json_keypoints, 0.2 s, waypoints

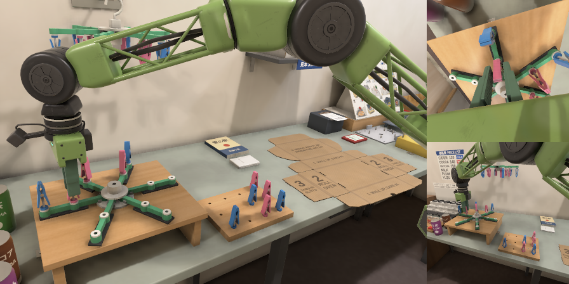R 1076 199 131, 0 0 -100, 64 -77 0, 22. Base. Camera 751 712 497, 8 -92 -40, -99 -11 7
{"arm": {"points": [1076.4, 198.9, 251.0, 1062.8, 215.0, 131.0, 1089.6, 182.8, 131.0]}, "base": [0.0, 0.0, 0.000]}

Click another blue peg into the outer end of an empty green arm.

{"arm": {"points": [1076.4, 198.9, 282.0, 1062.9, 215.1, 162.0, 1089.4, 182.7, 162.0]}}
